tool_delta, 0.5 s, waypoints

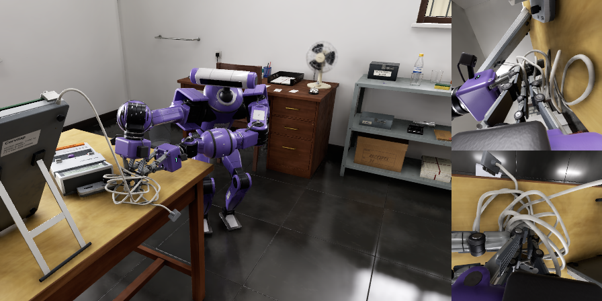R -322 559 973, -13 96 -23, -61 -26 -75, 6. L -294 529 1023, -61 4 -79, 6 100 0, 9. Camera 1376, 0 40 92, 100 -1 0

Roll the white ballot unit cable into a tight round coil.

R503499497500500500502 L498501501500502500496
